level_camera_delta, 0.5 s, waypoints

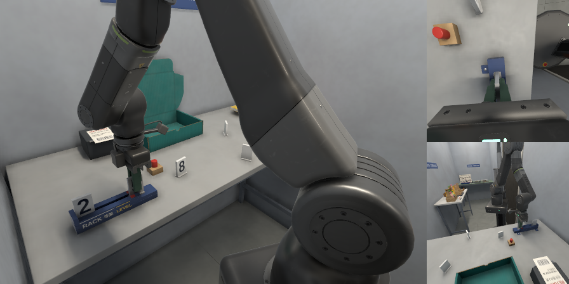R -193 393 517, 0 100 0, 67 0 -74, 7. Camera 448, 2 45 89, 100 -4 0

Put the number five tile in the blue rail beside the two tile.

R446501451500500500494
